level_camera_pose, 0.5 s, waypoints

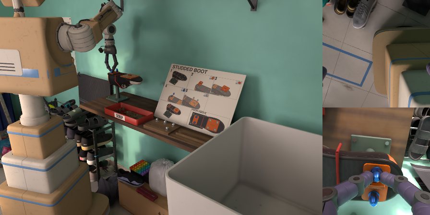R -304 322 1530, 1 100 0, -80 0 60, 6, tips 0 -11 145, 0 11 146. L -742 543 1419, 0 100 0, 97 0 -26, 126, tips 0 75 146, 0 -74 147. Base. Camera 1269, 0 35 94, 100 0 0
R424581633501600500420500560006t500500500i500500500 L315636605500600500597500474126t500500500i500500500 B500500500

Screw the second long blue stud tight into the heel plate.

R424580632500600500520500598000t500513494i500479490 L315636605500600500597500475126 B500501500
